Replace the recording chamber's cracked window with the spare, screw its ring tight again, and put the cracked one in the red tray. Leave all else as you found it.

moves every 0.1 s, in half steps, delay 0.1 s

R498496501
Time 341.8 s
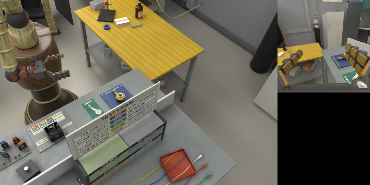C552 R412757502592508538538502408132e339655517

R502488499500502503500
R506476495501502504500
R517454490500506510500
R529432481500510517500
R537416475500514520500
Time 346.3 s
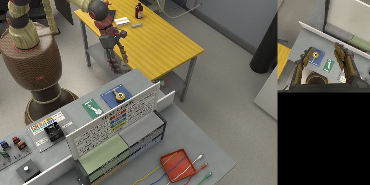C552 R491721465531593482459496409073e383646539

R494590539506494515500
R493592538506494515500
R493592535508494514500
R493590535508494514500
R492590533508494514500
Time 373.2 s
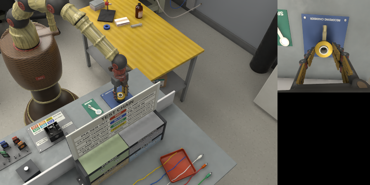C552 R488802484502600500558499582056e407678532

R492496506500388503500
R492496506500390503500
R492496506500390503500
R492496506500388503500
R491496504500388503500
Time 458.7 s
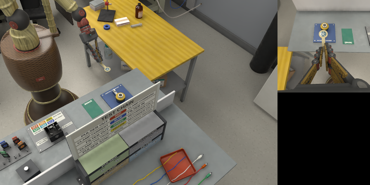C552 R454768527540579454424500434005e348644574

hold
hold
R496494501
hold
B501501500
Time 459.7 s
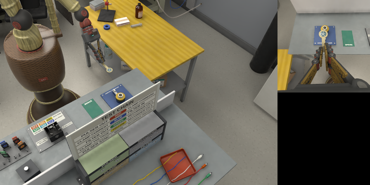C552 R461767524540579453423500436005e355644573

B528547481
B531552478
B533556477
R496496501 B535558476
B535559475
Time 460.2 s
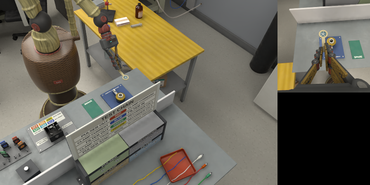C552 R490767508535579450418500443005e390644567

B535559475
B534557476
B532554478
B528548480
B524542483
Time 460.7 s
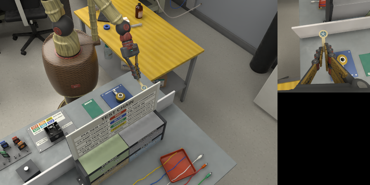C552 R517768491530579447413500450005e421643558

B520535486
B516527489
B511517493
B505508497
hold
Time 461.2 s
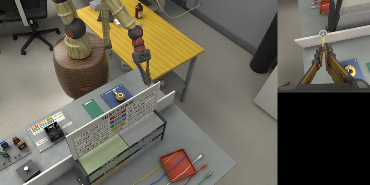C552 R528768483528579446412500453005e434643553

hold
hold
hold
hold
hold
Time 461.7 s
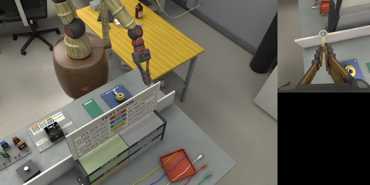C552 R528768483529579446412500453005e435644553

hold
R502496493
R512496479500498500500
R526498458
R538496440500496500500
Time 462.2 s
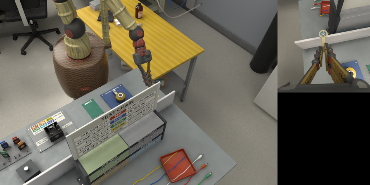C552 R531768478529579446412500452005e439644550

R548496424499494498500
R554494415499494498500
R556494411499494498500
R556494411
R553502411496502498500
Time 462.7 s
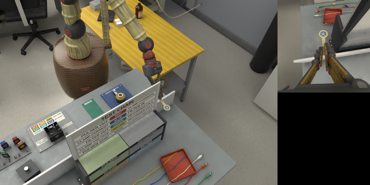C552 R546768455531580448414500448005e454647537

R551508410496510498500
R548518410499520498500
R546526411499528498500
R543532411497534500500
R541532410496536498500
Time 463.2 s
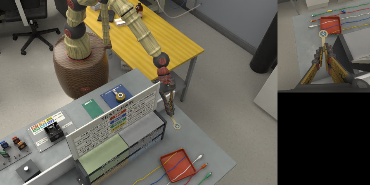C552 R559775431520580443406500466005e473660521

R535532412496536498500
R529530411496534498500
R523528413499530498500
R516526414499528498500
R511524414496526498500
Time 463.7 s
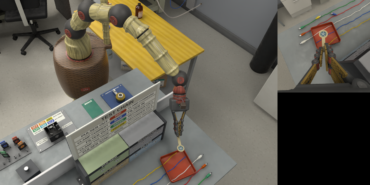C552 R567785407503580439400500495005e489682506

R508522417496524498500
R508518424497520500500
R507514435499518498500
R504510455499514498500
R501504474497508500500
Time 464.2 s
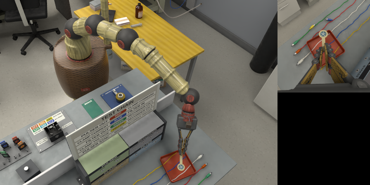C552 R570791388492580440401500513005e496705495

R498498491
hold
hold
hold
hold
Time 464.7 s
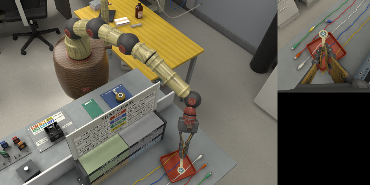C552 R570791386491579439401500514005e497708494

hold
R494500505
R493508508
R492524509
R491536512
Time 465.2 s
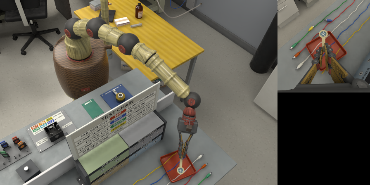C552 R569794387491579439401500514005e497708494

R490546513
R491548512
R493542508
R494532505
R495520504
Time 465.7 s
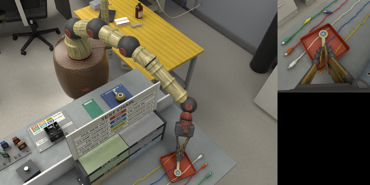C552 R568807389491579439401500515005e498712494

R495510504
R497502502
R497500502
hold
hold
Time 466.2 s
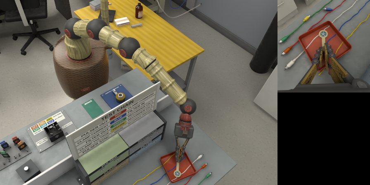C552 R568808389491579439401500514005e498714494

R497496502500500500510
R495492504500500500508
hold
hold
hold
hold
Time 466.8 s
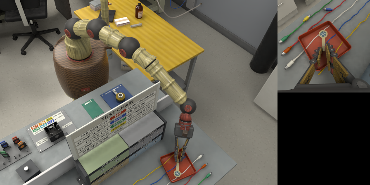C552 R568808389491579439401500514014e498713494

R497488502
R497480502
R497464502
R497450502
R497436502
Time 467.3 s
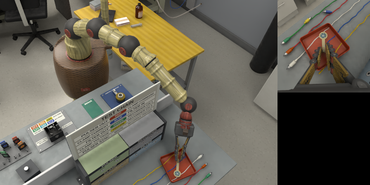C552 R568802389491579439401500514014e497709495

R496430508502500499531
R497424512
R497424517
R500434520
R500446520
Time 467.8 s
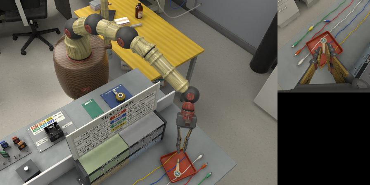C552 R568786391492579439401501514014e495699497

R499462516
R497474510
hold
R497492502
hold
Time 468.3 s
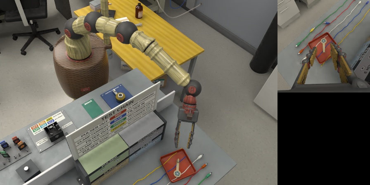C552 R569779394491579439401500514045e494694499

hold
hold
hold
hold
hold
